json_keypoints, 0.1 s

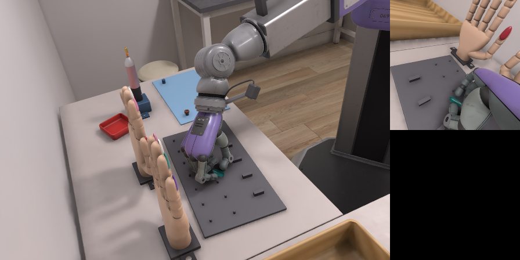R 706 -229 802, -5 27 -96, 99 -14 -9, 4, tips 17 31 104, 18 64 104, 6 36 87, -9 31 79, -18 32 70. Base. Camera 1126 35 1312, -64 -47 -61, -52 85 -11
{"arm": {"points": [711.8, -261.5, 917.9, 694.6, -227.7, 803.5, 717.9, -231.0, 801.4], "thumb": [17.4, 31.4, 104.0], "index": [18.2, 63.6, 103.9], "middle": [6.3, 36.5, 86.7], "ring": [-8.6, 31.4, 78.5], "little": [-18.1, 32.1, 70.4]}, "base": [0.0, 0.0, 0.000]}

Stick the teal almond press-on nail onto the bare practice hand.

{"arm": {"points": [711.2, -261.3, 913.5, 695.2, -227.7, 798.9, 715.0, -230.4, 797.1], "thumb": [17.3, 36.4, 104.0], "index": [18.1, 60.2, 104.1], "middle": [6.3, 36.7, 86.9], "ring": [-8.8, 31.9, 77.7], "little": [-17.6, 32.3, 70.8]}, "base": [0.1, -0.1, 0.000]}
